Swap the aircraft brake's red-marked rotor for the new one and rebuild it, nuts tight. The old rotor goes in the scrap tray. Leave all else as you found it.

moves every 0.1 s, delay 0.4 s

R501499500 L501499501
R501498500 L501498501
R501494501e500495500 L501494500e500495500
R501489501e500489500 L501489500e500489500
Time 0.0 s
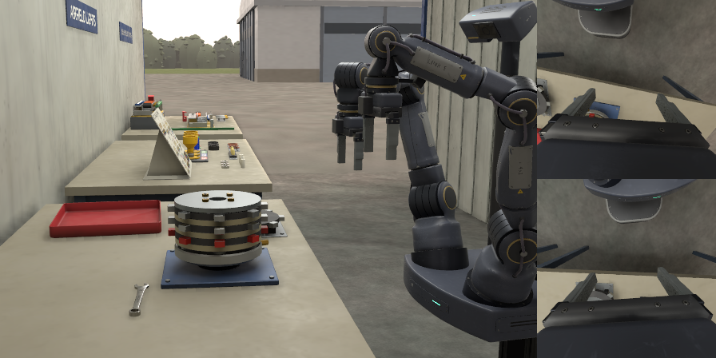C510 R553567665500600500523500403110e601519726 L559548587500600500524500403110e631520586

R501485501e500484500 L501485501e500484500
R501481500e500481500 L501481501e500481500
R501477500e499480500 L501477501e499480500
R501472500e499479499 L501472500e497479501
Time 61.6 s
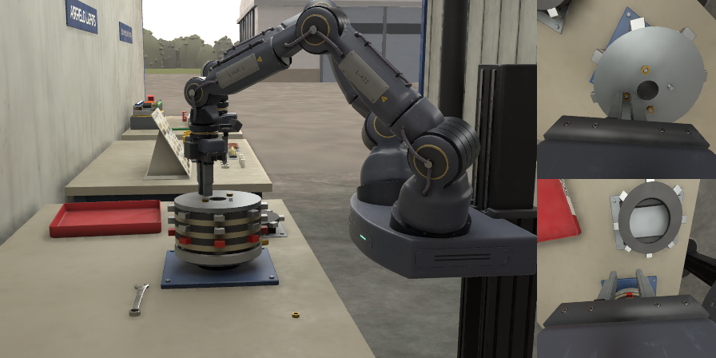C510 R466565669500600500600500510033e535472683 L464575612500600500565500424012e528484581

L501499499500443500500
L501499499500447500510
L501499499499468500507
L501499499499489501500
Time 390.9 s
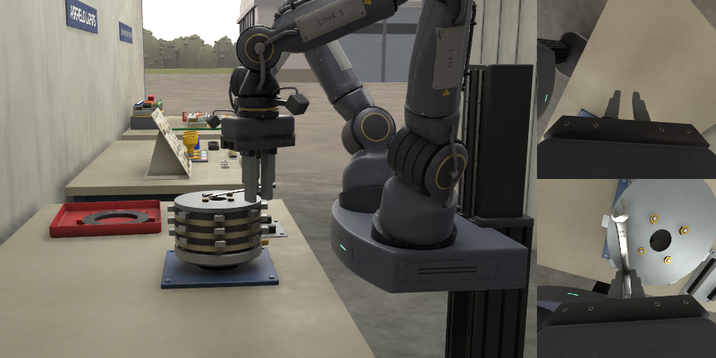C510 R491569598500600500451500587012e521470658 L496554499500600500420500440021e568464504

B485483499
hold
hold
hold
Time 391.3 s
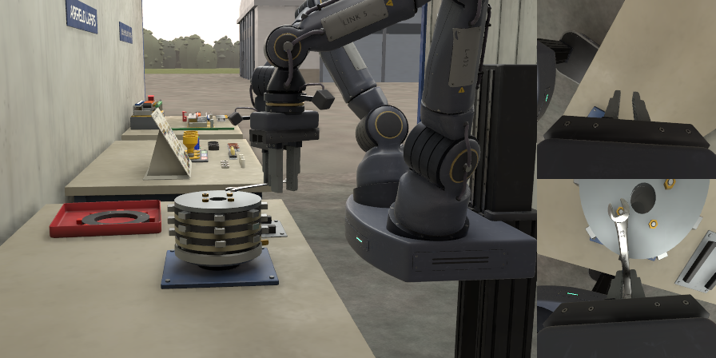C510 R503569614500600499452500588012e531470671 L508553515500600499420500441021e578464518

hold
hold
hold
hold
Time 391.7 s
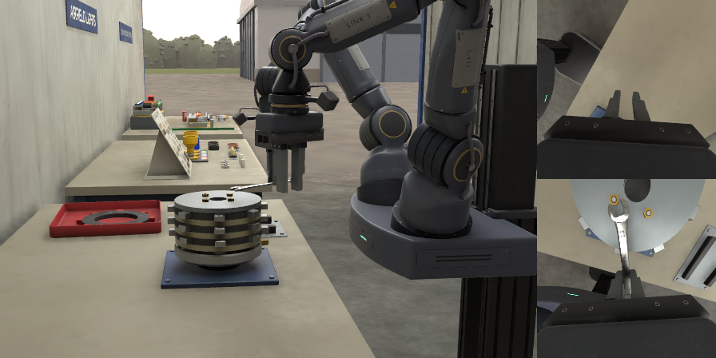C510 R504569615500600500452500588012e534470676 L509554517500600500420500441021e581464522

hold
hold
hold
hold
hold
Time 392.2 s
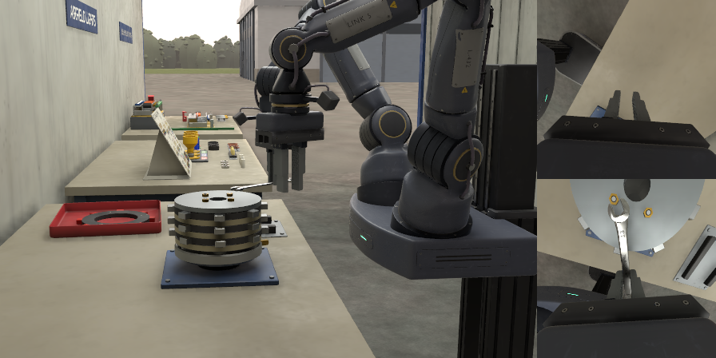C510 R504569616500600500452500588012e534470676 L509553517500600500420500441021e581464522

hold
R500507502500498500500
R499514503500496500500
R498514502
R499510500
R498504497
R496500495
R493499493
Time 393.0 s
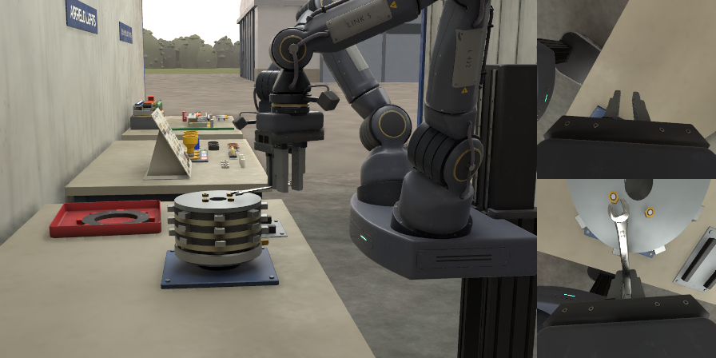C510 R504572616500600500449500586012e532471675 L509553517500600500420500441021e581464522

R492499492
R497500496
hold
hold
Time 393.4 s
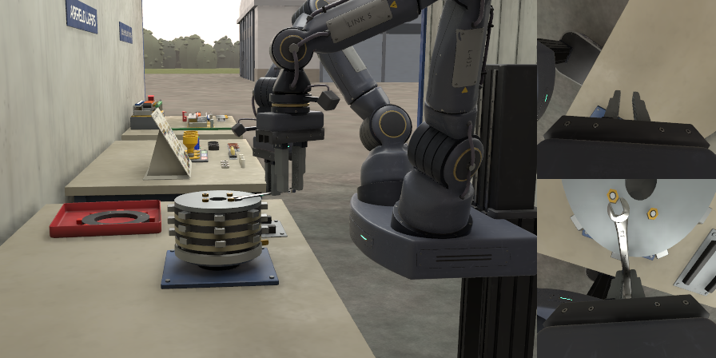C510 R503575616501600500448500586012e529473674 L509553518500600500420500441021e581464522

hold
R502499496500504501500
R505499492500509501500
R507498487500514500500
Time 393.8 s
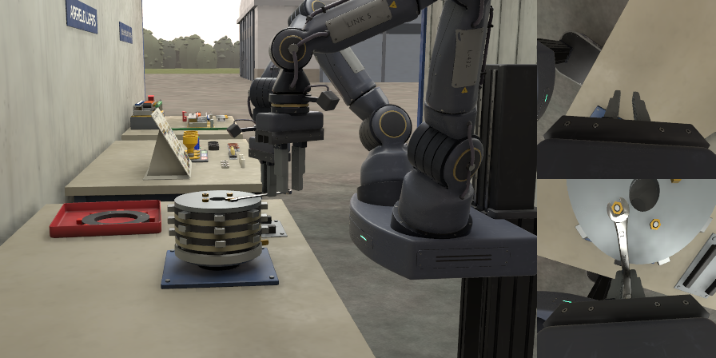C510 R501575613501600500449500586012e527473673 L509553517500600500420500441021e581464522

R508498482499520500500
R507499475499526501500
R506499469499532501500
R502499465499535501500
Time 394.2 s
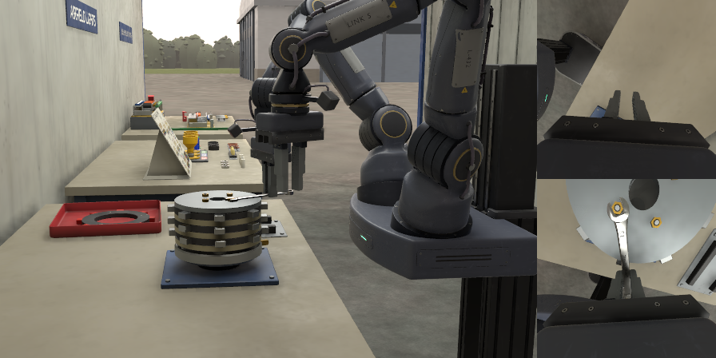C510 R502575612500600501454499589012e527473671 L509553517500600500420500441021e581464522

R498499464499536501500
R492498466498535501500
R487498466498535501500
R482498468498536502500
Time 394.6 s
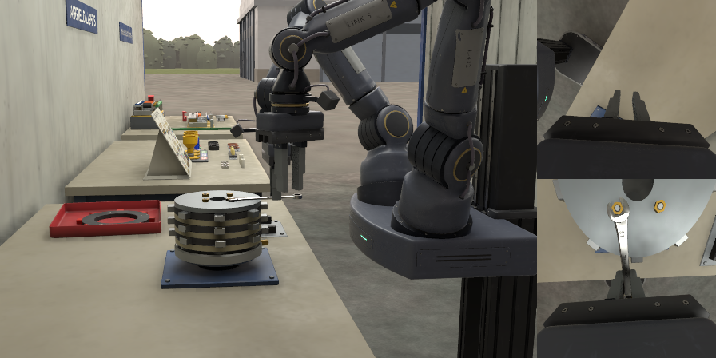C510 R504575602500600501492499600012e526472662 L509553518500600500420500441021e581464522

R478499470498536502500
R473498474498535502500
R469498476498536503500
R466498482498535503500
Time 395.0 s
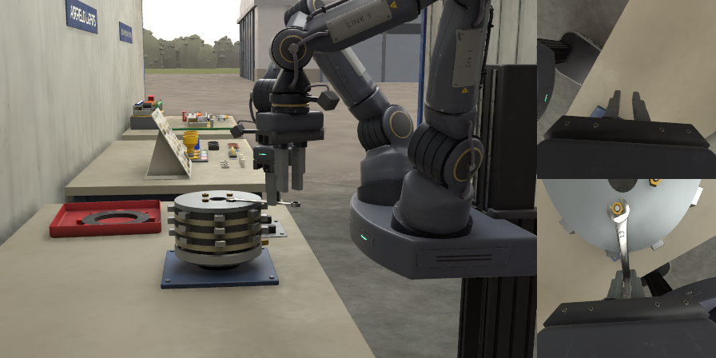C510 R502575589502600502544497590012e524474649 L509553518500600500420500441021e581464522

R463498486498535503500
R460498491499536504500
R458498496499537504500
R457498503499536504500
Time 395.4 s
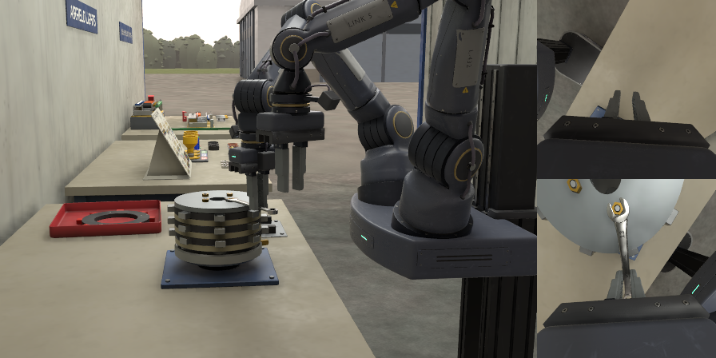C510 R493575578503600502585497553012e522478638 L509553517500600500420500441021e581464522

R457498508500536504500
R458499515500537505500
R460498519500535505500
R465499523501532504500
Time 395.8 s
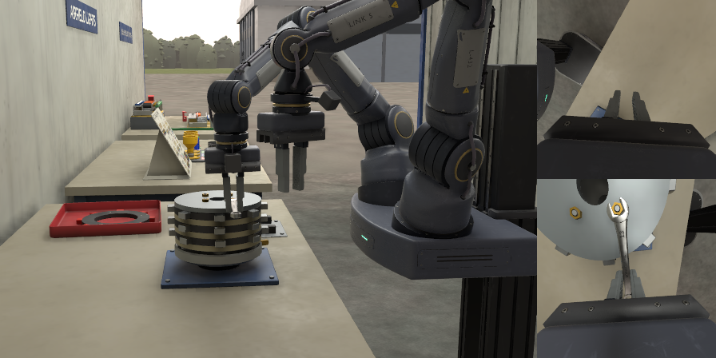C510 R481575574504600501600496503012e519482631 L510553517500600500420500441021e581464522

R469499524502528504500
R474499525502523504500
R477499525502520504500
R482499522503513504500
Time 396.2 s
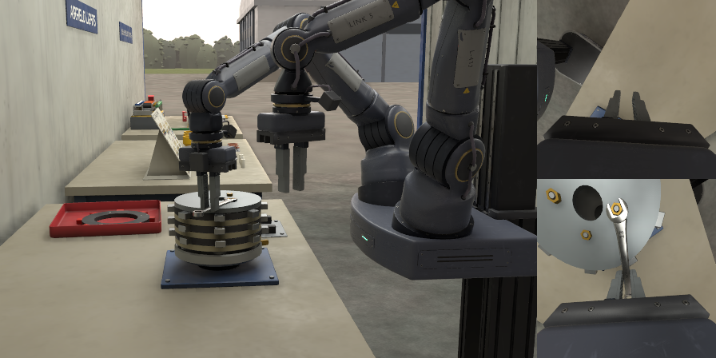C510 R468575577504600499588496453012e516486629 L510553517500600500420500440021e581464522

hold
hold
R496499508504499503500
R502499501503495503500
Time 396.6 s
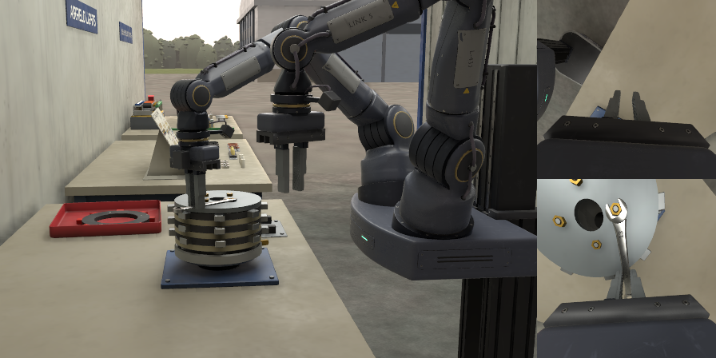C510 R462575581503600497569496428013e515487630 L509553517500600500420500441021e581464522

R503499500502496502500
R502499500
R498499496
R494497491
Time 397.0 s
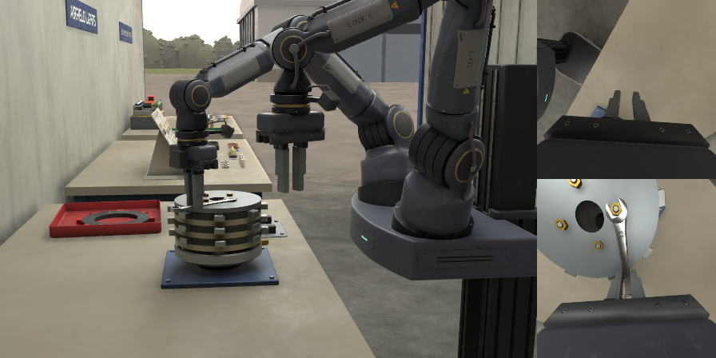C510 R461575582502600498568497427012e515486630 L509553517500600500420500441021e581464522

R497491492501496500500
R505485496500489501500
R516488498500473501500
R526495497500459500500
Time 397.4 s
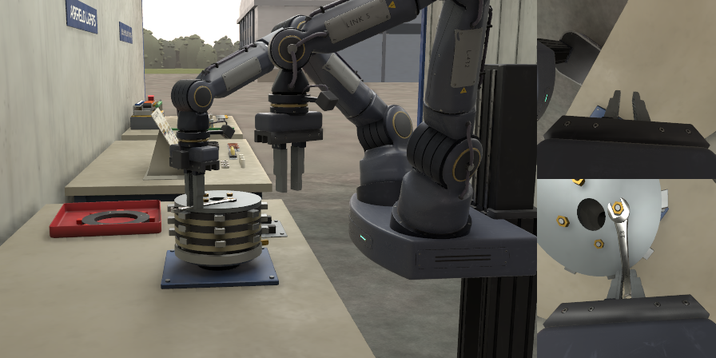C510 R461575581500600500570499429012e516487628 L509553518500600500419500441021e581464523

R529499496500454499500
R529499496500453499500
R528499496500453500500
R527500497500455500500
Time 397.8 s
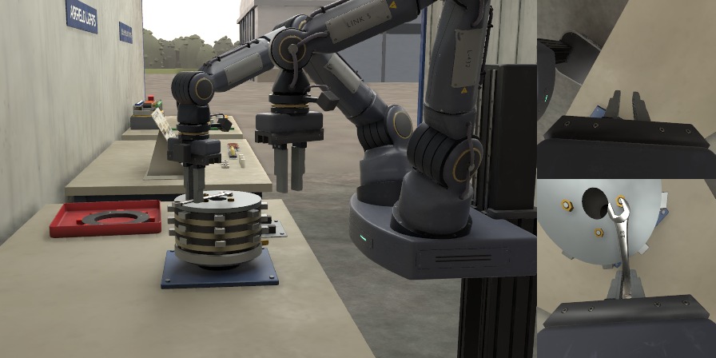C510 R463571577499600500584501445012e517486628 L509553517500600500420500441021e581464522

R522502498500464500500
R515504499500476499500
R508502500500488499500
R503500501500497500500
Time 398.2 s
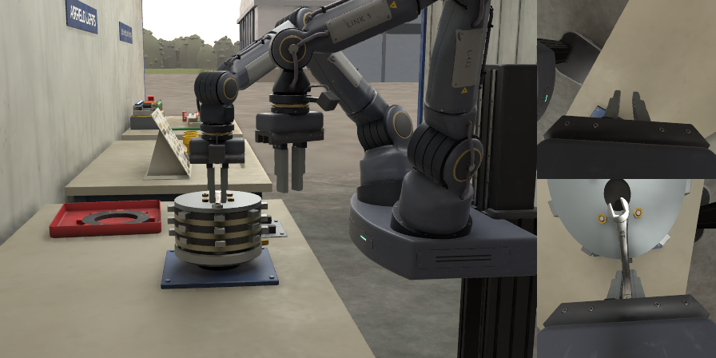C510 R476571575500600500599500515012e519482633 L509553517500600500420500441021e581464522

hold
hold
hold
hold
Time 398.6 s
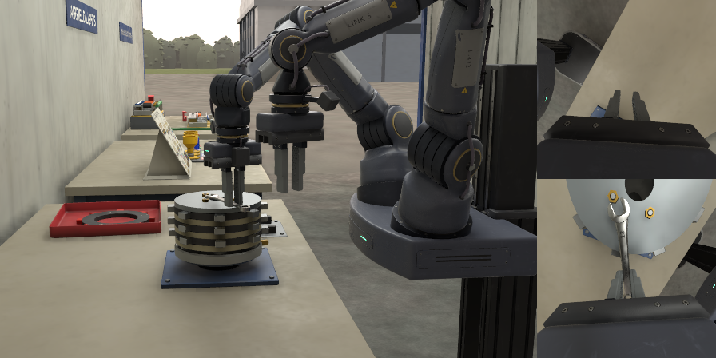C510 R482573574501600500586499552012e519481635 L509553517500600500420500441021e581464522

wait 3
R502505502499498500500
R502509504
R499506506500499501500
R495501508
R493499508
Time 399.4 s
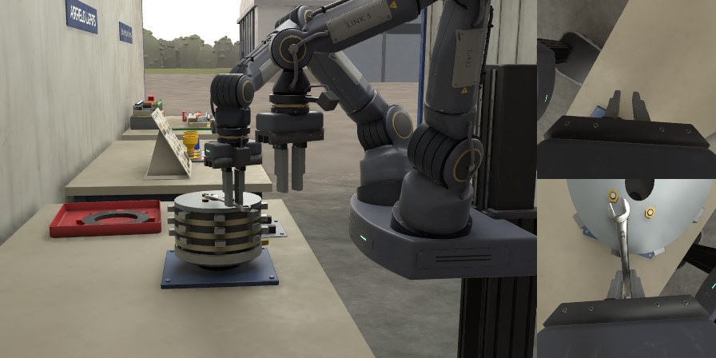C510 R482572574500600500586500552012e519481635 L509553517500600500420500441021e581464522

R491500510
R496499506500500500500
hold
hold
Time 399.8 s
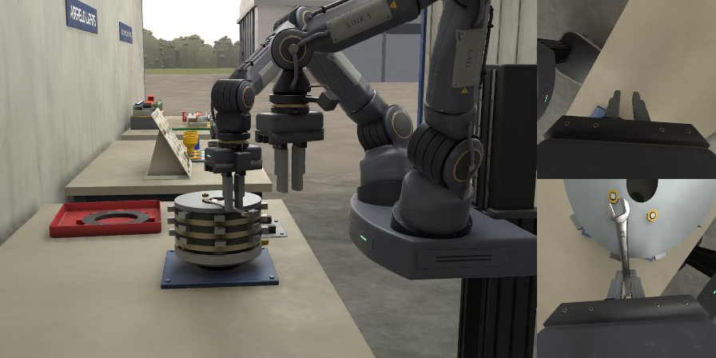C510 R482575575500600499584501554012e518482636 L509553517500600500420500441021e581464522

R500499502
R499499502501501500500
R497499499501504500500
R493499497500508501500
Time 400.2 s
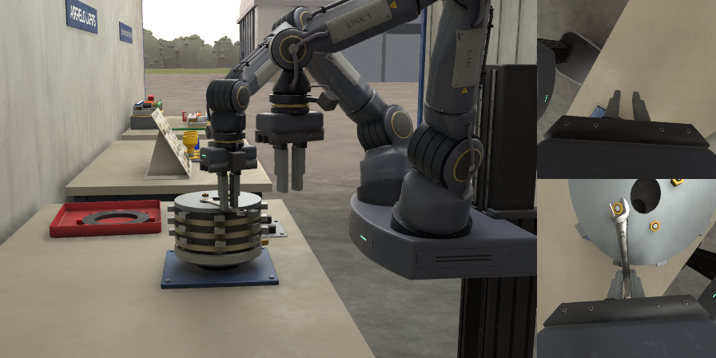C510 R480575577500600499584500554012e517482637 L509553517500600500420500441021e581464522

R487499495500514501500
R482499494500520500500
R475499494500526501500
R470499495500532501500
R467499500500534502500
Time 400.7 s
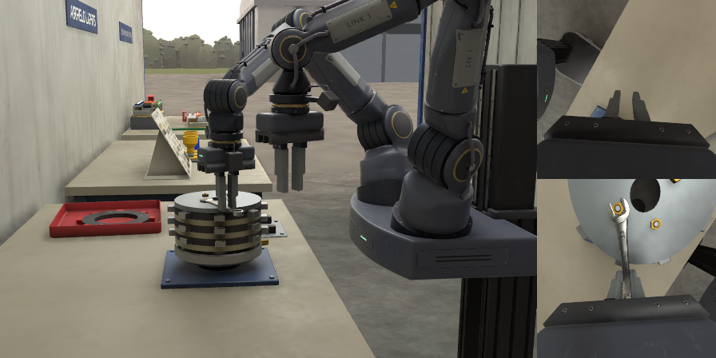C510 R478575576500600500588500548012e517483636 L509553517500600500420500441021e581464522

R465499504500535502500
R466499509501535502500
R466499514501535502500
R467499519501536502500
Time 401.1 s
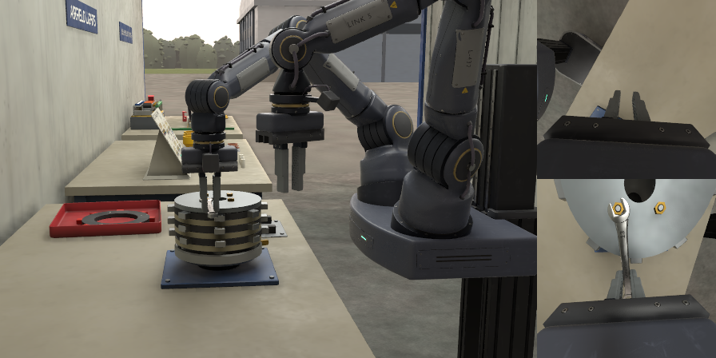C510 R469575573501600500599499511012e514488630 L509553517500600500420500441021e581464522

R470500524501535502500
R472500529501536502500
R475500533501537502500
R480500537502536502500
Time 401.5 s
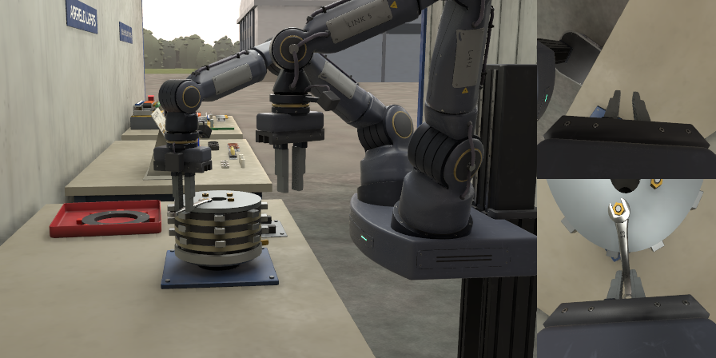C510 R455575575502600500591499458012e511495625 L509553517500600500420500441021e581464522

R484499540503536502500
R490500543503537501500
R495500545503538500500
R502500546504538499500
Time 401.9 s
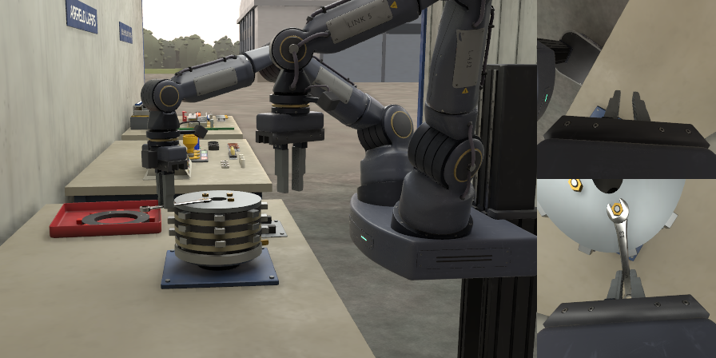C510 R445575583502600498557498418012e508498627 L509553517500600500420500441021e581464522

R508500547504537499500
R514500544504536498500
R519500541504534497500
R522500537504530496500
